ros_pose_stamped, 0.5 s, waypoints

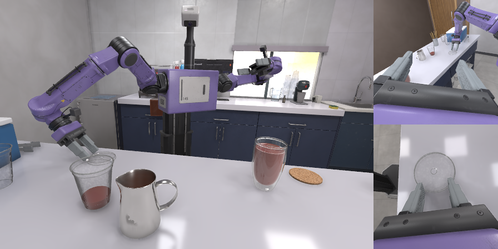R 351 -562 963, 32 56 -76, 87 -50 0, 50. L 406 117 1283, 15 -99 -7, -91 -11 -40, 94. Camera 1051 -540 1259, -85 45 -28, 46 89 3
right_pose: {position: {x: 0.3506, y: -0.5619, z: 0.9630}, orientation: {x: -0.812, y: -0.471, z: -0.298, w: 0.172}}
right_gripper: {position: 0.0500}
left_pose: {position: {x: 0.4062, y: 0.1169, z: 1.2830}, orientation: {x: 0.445, y: -0.580, z: 0.597, w: 0.330}}
left_gripper: {position: 0.0940}

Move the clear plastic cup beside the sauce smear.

right_pose: {position: {x: 0.3998, y: -0.4775, z: 0.9625}, orientation: {x: -0.808, y: -0.468, z: -0.310, w: 0.178}}
left_pose: {position: {x: 0.4066, y: 0.1167, z: 1.2828}, orientation: {x: 0.446, y: -0.580, z: 0.597, w: 0.330}}
